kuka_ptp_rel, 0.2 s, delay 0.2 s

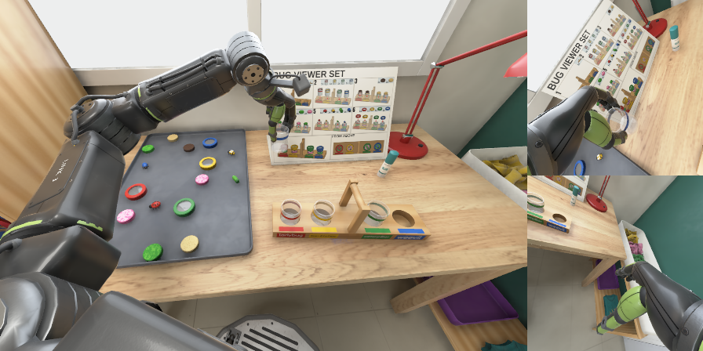R joints -36 58 99 132 94 -115 16, 195 -467 919, 0 0 -100, 99 -14 0, 96, tips 15 -12 123, 21 106 124, 4 106 125, -13 107 122, -28 104 102. L joints 93 41 -72 100 71 -81 41, 543 139 905, 1 0 -100, -96 28 -1, 43, tips 15 -16 124, 24 -74 125, 6 -74 125, -10 -42 57, -21 -41 52. Torso joints 221. Base. Head 20 45. Camera 96 27 1193, 67 24 -71, 34 -94 0

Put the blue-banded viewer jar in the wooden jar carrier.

R: PTP_REL {A1 0.01, A2 0.13, A3 0.09, A4 -0.04, A5 0.08, A6 -0.08, A7 0.09}
L: PTP_REL {A1 1.02, A2 -8.09, A3 -0.92, A4 -3.61, A5 -0.86, A6 0.35, A7 1.49}
L: GRIP(28.3)
L: SET_ring({ring_x -0.5, ring_y -1.1, ring_z -0.8})
